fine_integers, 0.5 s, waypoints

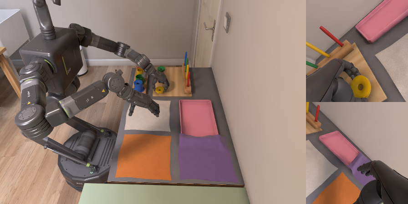R 531 -263 211, 0 0 -100, 97 26 0, 96, tips 15 -12 123, 21 106 124, 4 106 125, -13 107 122, -28 104 102. L 558 142 28, 0 0 -100, -100 -8 0, 47, tips 15 -10 125, 23 -73 125, 6 -72 125, -10 -40 59, -21 -39 54. Base. Camera 696 -934 891, -13 73 -67, 99 14 -4
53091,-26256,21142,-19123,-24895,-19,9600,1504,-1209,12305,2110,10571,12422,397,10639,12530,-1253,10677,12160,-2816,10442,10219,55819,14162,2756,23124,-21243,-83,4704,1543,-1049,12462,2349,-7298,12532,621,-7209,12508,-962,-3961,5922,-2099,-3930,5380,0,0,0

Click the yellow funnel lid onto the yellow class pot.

53107,-26253,21133,-19130,-24905,-8,9600,1492,-1200,12307,2112,10562,12425,393,10631,12533,-1256,10666,12164,-2816,10434,10224,54674,15281,8018,23184,-21284,-36,3211,1809,-4615,11670,2155,-5540,12055,582,-5461,11913,-967,-4067,5693,-2097,-4030,5241,2,-17,0
